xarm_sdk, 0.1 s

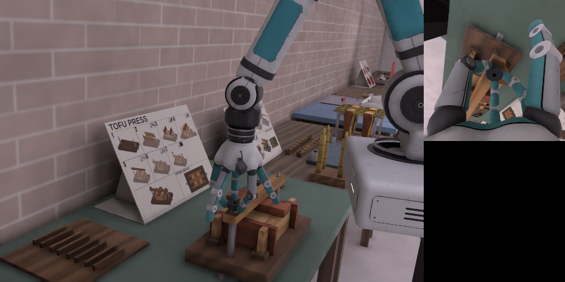R 390 -30 168, 0 0 -100, 73 -68 0, 28, tips 0 -21 146, 89 -29 145, 13 17 145, -13 19 146, -97 -31 142. Base. Camera 272 896 563, 19 -95 -26, -98 -21 7
arm.set_servo_cartesian([390.4, -30.4, 168.3, 179.9, 0.3, 47.1])
arm.set_gripper_position(148)
arm.move_thumb(0.0, -21.1, 145.7)
arm.move_index(89.1, -29.1, 145.3)
arm.move_middle(13.1, 17.3, 145.5)
arm.move_ring(-12.6, 18.8, 146.5)
arm.move_little(-96.8, -31.4, 142.1)
base.move(0.0, 0.0, 0.0)

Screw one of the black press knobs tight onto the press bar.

arm.set_servo_cartesian([390.1, -30.3, 168.9, 180.0, 0.1, 21.2])
arm.set_gripper_position(70)
arm.move_thumb(0.0, -10.8, 139.8)
arm.move_index(88.7, -29.0, 145.5)
arm.move_middle(5.9, 12.0, 141.5)
arm.move_ring(-6.7, 8.0, 141.0)
arm.move_little(-99.4, -32.2, 140.2)
base.move(0.1, 0.2, 0.0)
